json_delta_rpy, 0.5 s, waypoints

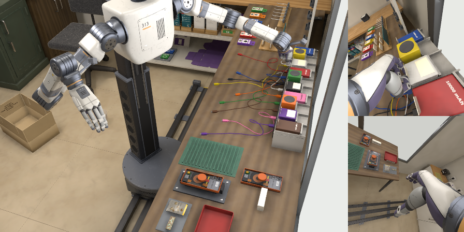R 359 -479 372, 0 0 -100, 100 0 0, 96, tips 15 -12 123, 21 106 124, 4 106 125, -13 107 122, -28 104 102. L 461 643 98, 23 6 -97, 51 -86 7, 1, tips 16 -34 107, 19 -57 108, 6 -44 67, -10 -41 58, -22 -41 52. Base. Camera 1320 -882 1237, -58 47 -66, 67 74 -6

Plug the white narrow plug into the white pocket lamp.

{"right": {"position": {"x": 0.5, "y": 0.3, "z": 0.2}, "rotation": {"roll": -0.1, "pitch": 0.0, "yaw": 0.0}}, "left": {"position": {"x": -8.1, "y": -5.7, "z": 8.8}, "rotation": {"roll": -0.2, "pitch": 0.3, "yaw": 0.1}, "grip": 0.15, "thumb": {"thumb_x": 2.4, "thumb_y": 8.5, "thumb_z": 0.1}, "index": {"index_x": -2.0, "index_y": -8.2, "index_z": -0.8}, "middle": {"middle_x": 0.0, "middle_y": 0.5, "middle_z": 8.2}, "ring": {"ring_x": 0.0, "ring_y": 1.1, "ring_z": 7.3}, "little": {"little_x": 0.2, "little_y": 1.7, "little_z": 5.3}}}
